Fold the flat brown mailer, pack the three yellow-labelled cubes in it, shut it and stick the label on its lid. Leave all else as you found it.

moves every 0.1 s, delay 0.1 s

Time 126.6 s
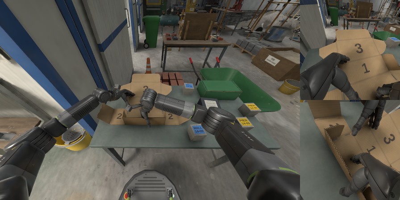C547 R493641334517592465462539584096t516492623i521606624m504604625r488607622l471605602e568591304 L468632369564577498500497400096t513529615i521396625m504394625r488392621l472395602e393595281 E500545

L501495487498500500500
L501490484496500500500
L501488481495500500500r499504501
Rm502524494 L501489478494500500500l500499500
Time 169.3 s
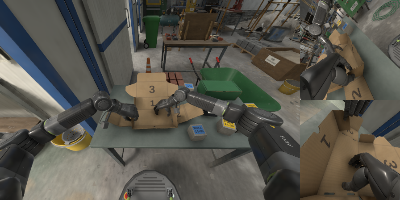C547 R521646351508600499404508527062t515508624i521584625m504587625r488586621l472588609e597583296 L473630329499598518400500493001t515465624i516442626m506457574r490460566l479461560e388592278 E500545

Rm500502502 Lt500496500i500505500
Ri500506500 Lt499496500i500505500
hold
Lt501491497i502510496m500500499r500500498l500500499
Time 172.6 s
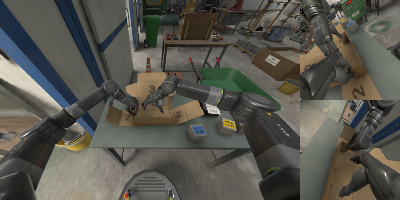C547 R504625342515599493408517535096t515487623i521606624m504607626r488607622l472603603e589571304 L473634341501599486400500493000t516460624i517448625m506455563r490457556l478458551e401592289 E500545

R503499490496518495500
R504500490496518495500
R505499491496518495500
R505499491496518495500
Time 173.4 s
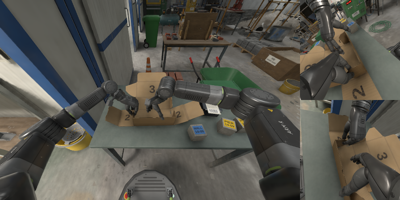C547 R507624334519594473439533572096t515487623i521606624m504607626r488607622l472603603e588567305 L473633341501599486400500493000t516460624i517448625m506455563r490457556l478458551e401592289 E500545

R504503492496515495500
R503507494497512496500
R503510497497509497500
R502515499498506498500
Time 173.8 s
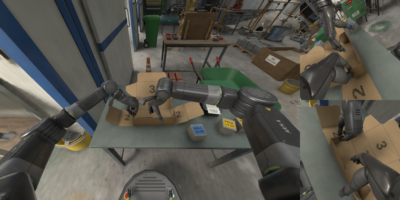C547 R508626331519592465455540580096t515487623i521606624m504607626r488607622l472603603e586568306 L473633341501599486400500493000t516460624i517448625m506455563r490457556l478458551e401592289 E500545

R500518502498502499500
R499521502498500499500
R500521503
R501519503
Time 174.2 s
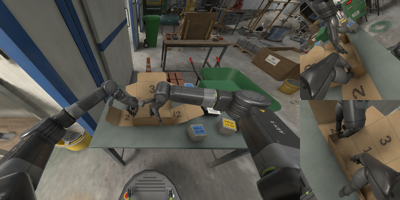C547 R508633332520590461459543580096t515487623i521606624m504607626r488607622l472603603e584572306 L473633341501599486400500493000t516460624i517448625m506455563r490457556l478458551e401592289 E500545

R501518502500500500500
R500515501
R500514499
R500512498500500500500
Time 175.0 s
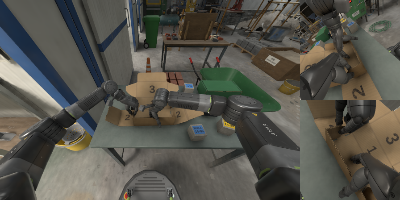C547 R508642334519591464459540582096t515486622i521606624m503602625r488607622l472603603e583576305 L473633342501599486400500493000t515460624i517448625m506455563r490457556l478458551e401592290 E500545

Rm502507501
Rm502508501
Rm502509501
Rm502510501
Rt500503500m502511500 Lt504475489i504525488
Rm502512500 Lt502488496i502512495
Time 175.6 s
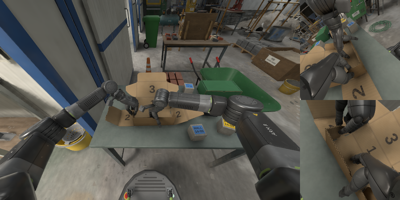C547 R508641334518592465459539582096t515489623i521606624m504602625r488607622l472603603e583576305 L473633342501599486400500493000t516460624i517448625m506455563r490457556l478458551e401592290 E500545

L500501499t500501500i500500499
Rt501502501m502514499 Li500499500
Rt501503501 L500501500t500501500i500499500
Rt500504501m503515499 L500500500t500501500i500498500
Rm503516499 L500498500t500503500i499497500
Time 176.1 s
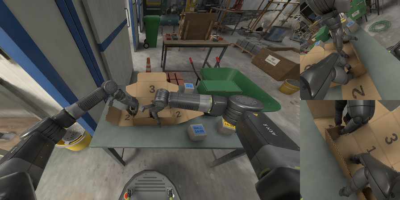C547 R508641334518592465459539582096t516491623i521606624m504602625r488607622l472603603e584576305 L473634342501599486400500493000t515462624i517446625m506455563r490457556l478458551e401592290 E500545

Rm503517498 L500486504t500510500i498489500m500501504r500501502l500500502e498491504
Re496501501 L500467510501498500500t500514500i498486500r500502506l501502505
R502512495m503518497 L499459517503495501500t500510500m500502505r500502504l501503505
Rm503518497 L497466522506490501500m500500506r500502506l501502505
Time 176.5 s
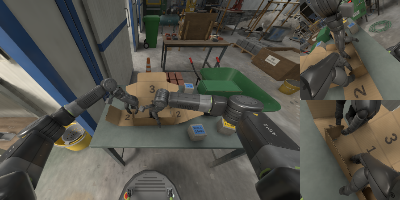C547 R508641334519592465459539582096t516493623i521606624m504603626r488607622l472603603e584575306 L473626344501599488400500491014t515473624i515434625m506456567r490458560l478459554e400587292 E500545

Rm503519497 L496478525508486502500i500498500m500500505r500501505l500500503
Rm503520497 L495483528510484502500m500499504l500500502
L495485529511483503500r500500502l500500502
L495485529511483503500m500500502
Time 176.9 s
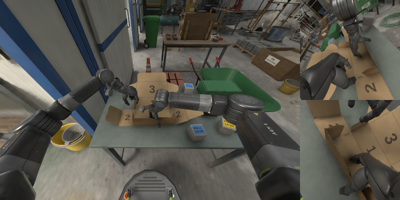C547 R508642334519592466459539583096t516493623i521606624m504603626r488607622l472603603e584575306 L471617354499600499404499473018t515476624i515430625m506457573r490460565l478461558e399583293 E500545

Rt499501500m503521496 L497489522508487502500
L499495512
Rm503521496 L500499504
hold
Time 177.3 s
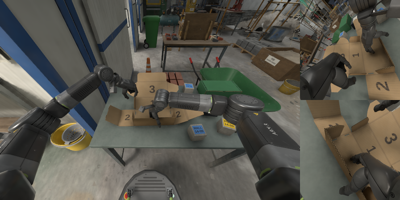C547 R508641334519592466459539583096t516493623i521606624m504604626r488607622l472603603e584575306 L470613361497600507409500459018t515476624i515430625m507457574r490460566l478461559e399582294 E500545

Rm503522495
hold
Rt498501500
Rm503522495 L500501501
Rm503523495 L499502501
hold
Rt500500501
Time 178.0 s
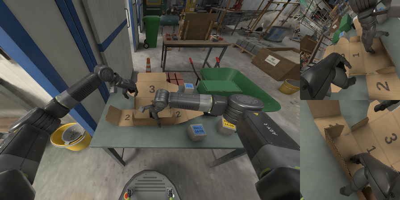C547 R508641334519592466459539583096t515493623i521606624m504604625r488607622l472603603e584575306 L469613361497600508409500460018t515476624i515430625m507457574r490460566l478461559e399582294 E500545

Rm504523495
hold
hold
Rt500501499m504523494
Rt500500499 Lt500504501i500495501m499500504r500500501
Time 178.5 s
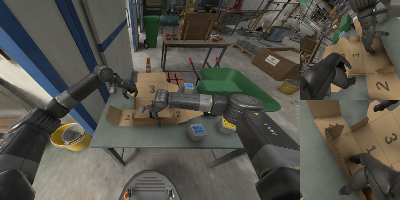C547 R508641334519592465459539583096t515492624i521606624m504604625r488607622l472603603e584575306 L469613361497600508409500460018t515476624i515430625m507457574r490460566l478461559e399582294 E500545

Rm503524494 Lt500515502i500485502m499498519r500501514l501502505
Rt500501501 Lt500525501i501473500m498477541r498490539l501500525
Lt500528498i505473498m498445544r497457552l497476545
Lt500522497i503484498m498448528r496440539l492441538
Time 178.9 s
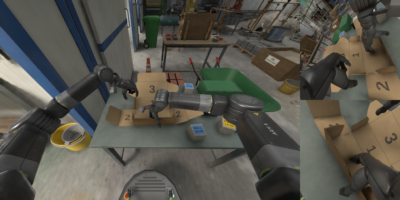C547 R508641334519592465459539583096t516491623i521606624m504605625r488607622l472603603e584575306 L469613361497600508409500460054t515495626i516408627m505445609r489457596l480463578e399582294 E500545

Li504491498m500466507r500452514l493439514
Lm500483500r501473500l497465497
Rt499500499 Lr501488498l500486494
Ll500494497
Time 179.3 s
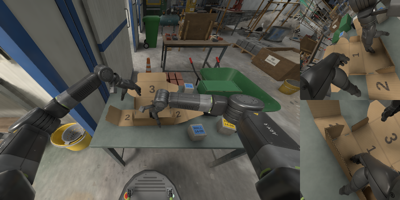C547 R508641334519592465459539583096t516492624i521606624m504605625r488607622l472603603e584575306 L469613361497600508409500460096t515512623i521394624m504396626r488397623l472400605e399582294 E500545

Rt499501500 Lt500501500
Lt499510496
Rt499502501 Lt498517492r500499500
hold
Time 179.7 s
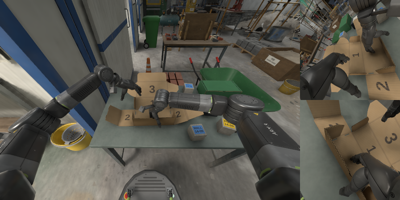C547 R508641334519592466459539583096t516491623i521606624m504605625r488607622l472603603e584575306 L469613361497600508409500460096t514521619i521394624m504394626r488393622l472396602e399582294 E500545

hold
hold
hold
Rt499501500m503524494
hold
Rt499500500
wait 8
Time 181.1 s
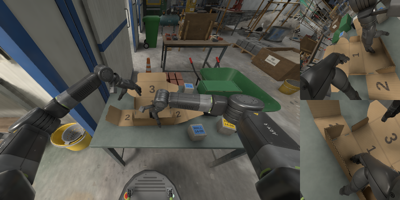C547 R508641334519592466459539583096t515492623i521606624m504605625r488607622l472603603e584575306 L469613361497600508409500460096t513528616i521394624m504394626r488393622l472396602e399582294 E500545

hold
Lt500501499
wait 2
Rt500500499
hold
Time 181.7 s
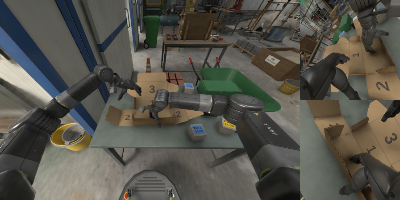C547 R508641334519592466459539583096t515492623i521606624m504605625r488607622l472603603e584575306 L469613361497600508409500460096t513529615i521394624m504394626r488393622l472396602e399582294 E500545

Rt500501500 L500500501499498499500
Rt500500501 L501500499496492497500
L502500497493487494500
Rm503525493 L503501497491484493500
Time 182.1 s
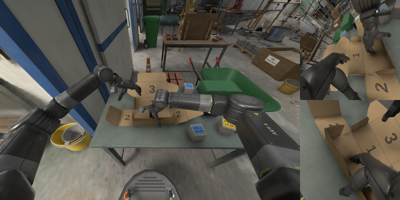C547 R508641334519592465459539583096t516490623i521606624m504605625r488607622l472603603e584575306 L470613360501600501414502449096t513529615i521394624m504394626r488393622l472396602e398582293 E500545

Rt499502500 L502501497491483492500
Rt499502500 L502501496491483492500
Rm503524494 L501500496491484492500
L502500496490484493500
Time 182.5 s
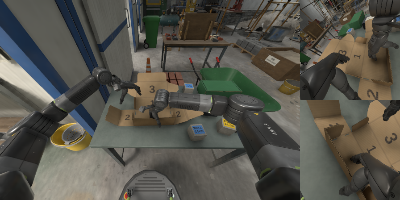C547 R508641334519592465459539583096t516492623i521606624m504605625r488607622l472603603e584575306 L471613358511599492426503433096t513529615i521394624m504394626r488393622l472396602e397585291 E500545

L502501497490484493500
L503502497491484492500
L502503498492484492500e494503494
L502504498492484492500
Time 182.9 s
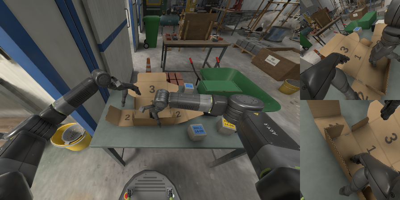C547 R508641334519592465459539583096t516492623i521606624m504605625r488607622l472603603e584575306 L473614356525596484443501418096t513529615i521394624m504394626r488393622l472396602e395586289 E500545

L503504500492484492500
L504506502492483491500
Rm503523494 L504509505493483491500
L505513510495483491500
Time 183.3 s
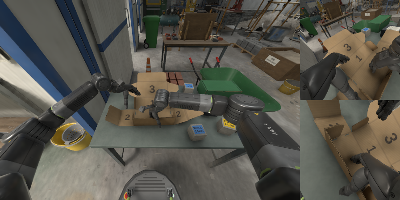C547 R508641334519592465459539583096t516492623i521606624m504605625r488607622l472603603e584575306 L475616356541589482466497406096t513529615i521394624m504394626r488393622l472396602e394589287 E500545

L507518515496483491500
Rm503523495 L508521519498483490500
L509523521498483490500
L508523522499483490500
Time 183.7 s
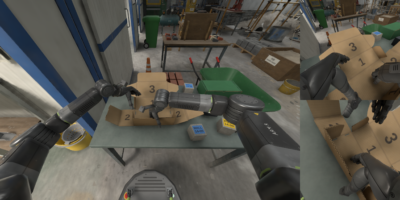C547 R508641334519592465459539583096t516492623i521606624m504605625r488607622l472603603e584575306 L478622362554583489485497401096t513529615i521394624m504394626r488393622l472396602e397596285 E500545

L508523519499484490500
L506519511499488493500
L504514502499492495500
Rm503523495 L502508494
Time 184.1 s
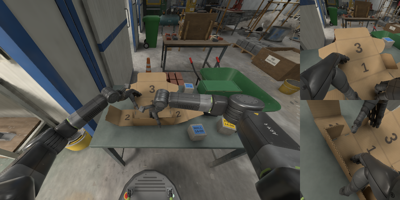C547 R508641334519592465459539583096t516492623i521606624m504605625r488607622l472603603e584575306 L481629367564577498502496400096t513529615i521394624m504394626r488393622l472395602e401602283 E500545

Rm503522495 L501503488499498500500
L501496485498500500500
Rt499501500 L502491483496500500500
L501490480495500500500r499503501
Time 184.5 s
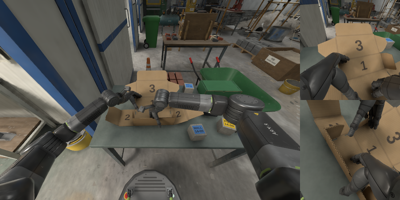C547 R508641334519592465459539583096t516492623i521606624m504605625r488607622l472603603e584575306 L482627361564577498503494400096t513529615i521394624m504394626r489390621l472395602e399603280 E500545

L502490477494500500500r499504501
L502493475494500500500
L502496474
L502500474r498502501e489499489
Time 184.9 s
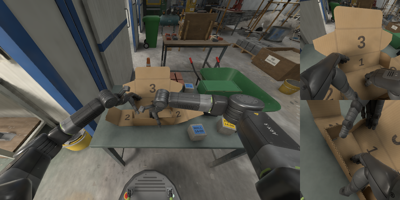C547 R508641334519592465459539583096t516492623i521606624m504605625r488607622l472603603e584575306 L482624352564577495504490401096t513529615i521394624m504394626r489392621l471395602e396602278 E500545

Rm504522496 L502503474
Rm504521496 L502507479500501499500
L501509485503501499500
L500510492506500500500r498501500
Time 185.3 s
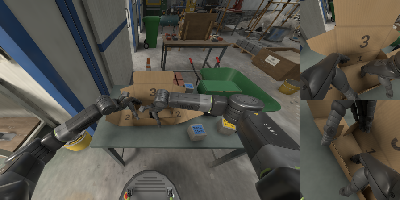C547 R508641334519592466459539583096t515492623i521606624m504605625r488607622l472603603e584575306 L483625344564576496503492400096t513529615i521394624m504394626r489392621l471394602e392603273 E500545

L500511496508500500500
L501512498510500500500r498500500
L500512499509500500500
hold
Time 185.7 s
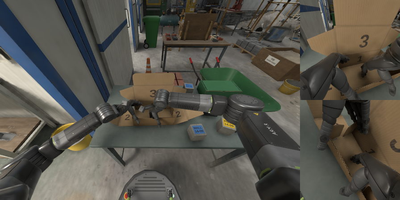C547 R508641334519592466459539583096t515492623i521606624m504605625r488607622l472603603e584575306 L483628343564577507503507400096t513529615i521394624m504393626r490391621l471394601e392607267 E500545

Lr498502501
L500505501
hold
Lr497502501
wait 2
Lr497503501l502501500
hold
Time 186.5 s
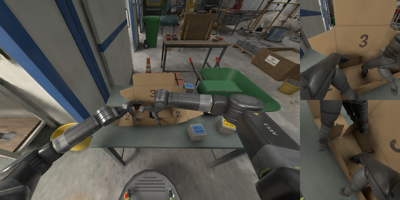C547 R508641334519592466459539583096t515492623i521606624m504605625r488607622l472603603e584575306 L483628343564577509503509400096t513529615i521394624m504393626r490391621l471394602e392607266 E500545

hold
Lr497501501l501499499
Ll501498499
hold
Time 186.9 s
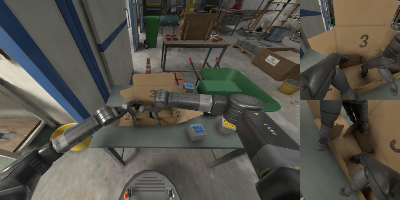C547 R508641334519592466459539583096t515492623i521606624m504605625r488607622l472603603e584575306 L483628343564577509503509400096t513529615i521394624m504393626r490392621l472396602e392607266 E500545

Lr497502501
hold
Rm503521495 Ll502501500
hold
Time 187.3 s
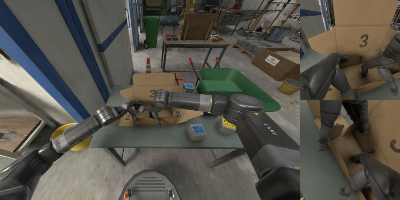C547 R508641334519592466459539583096t515492623i521606624m504605625r488607622l472603603e584575306 L483628343564577509503509400096t513529615i521394624m504393625r490391621l472395601e392607266 E500545

hold
Rm503521496
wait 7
Ll502501501
hold
hold
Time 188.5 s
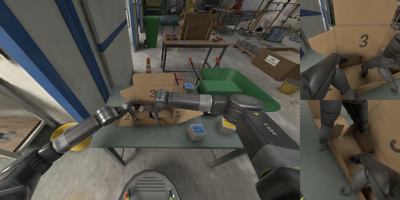C547 R508641334519592466459539583096t515492623i521606624m504605625r488607622l472603603e584575306 L483628343564577509503509400096t513529615i521394624m504393626r490391621l472394601e392607266 E500545

hold
hold
Rt500501500 Ll502500500
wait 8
Lr497503501
hold
hold
Lr497502501
hold
hold
hold
hold
hold
Rt499500500
hold
Ll503501500
hold
hold
hold
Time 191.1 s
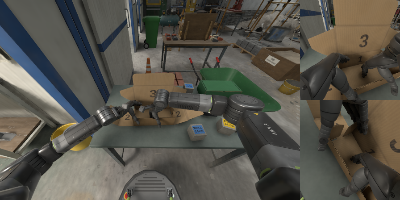C547 R508641334519592466459539583096t516491623i521606624m504605625r488607622l472603603e584575306 L483628343564577509503509400096t513529615i521394624m504393626r491391621l472394601e392607266 E500545

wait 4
Rm503522495
hold
hold
hold
R501498495 Lr498502501l501499500
R502484494495499499500 Lr499501500l501500500
R505468498500497502500 Lr499500500l500501500
R510455504506495505500t500498501m499492502 Lr499500500l500501500
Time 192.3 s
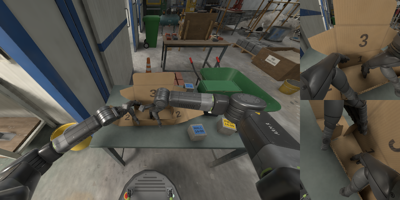C547 R510633332518592466457539582096t515491623i521606624m507626620r488607622l472603603e586572305 L483628342564577508503508400096t514530615i521394624m504393625r492391621l472393600e392607265 E500545

R515450507511493507500t500497501m498483505 Ll500501501
R519450508513492508500t500497500m498484504e534477486
R526457507512492508500m499491502e540480480 L501504499500501500500l501502501
R534465506510492507500 L501505499501501500500l501500500
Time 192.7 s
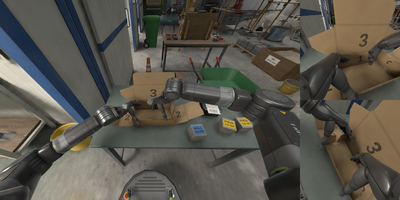C547 R518616336511598483446520581096t515488623i521606624m505608625r488607622l472603603e599564300 L483629342564577509503509400096t514530615i521394624m504393625r492390620l471393600e392607265 E500545

R545478503507491506500 L500506499502500500500l501501500
R553486501505489505500 L500506499503500500500t498499500r498502501l502503501
R557493499503489504500 L500507499504500500500t496499500
R558493500503489504500 L500507499504500500500
